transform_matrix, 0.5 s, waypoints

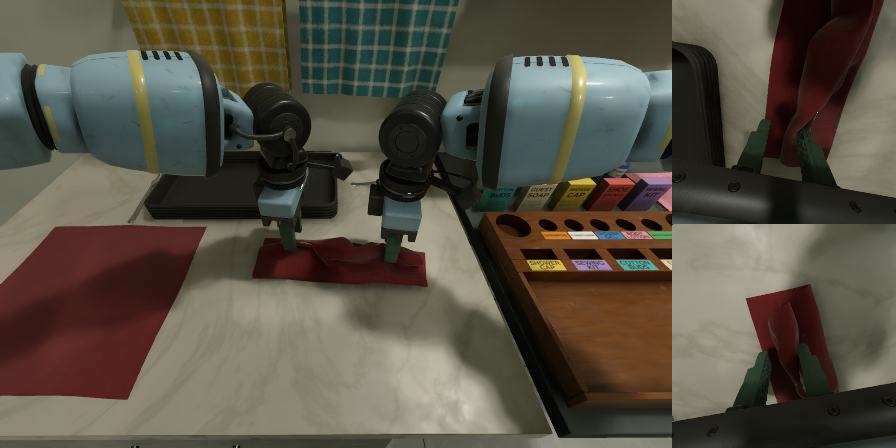R 542 -92 842, -1 0 -100, -99 15 1, 32. L 569 76 841, 0 0 -100, -99 13 0, 32. Base. Head 0 45. Camera 227 0 1208, 71 0 -71, 0 -100 0
right matrix: -0.153 -0.988 -0.005 0.542 -0.988 0.153 0.000 -0.092 0.001 0.005 -1.000 0.842; gripper: 0.032
left matrix: -0.128 -0.992 -0.002 0.569 -0.992 0.128 0.003 0.076 -0.002 0.003 -1.000 0.841; gripper: 0.032
base: 0.000 0.000 0.000
head: 0.001 0.784

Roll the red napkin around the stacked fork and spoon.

right matrix: -0.156 -0.988 -0.007 0.542 -0.988 0.156 -0.004 -0.092 0.005 0.006 -1.000 0.842; gripper: 0.031
left matrix: -0.148 -0.989 -0.003 0.567 -0.989 0.148 -0.001 0.076 0.002 0.003 -1.000 0.841; gripper: 0.033
head: -0.002 0.784
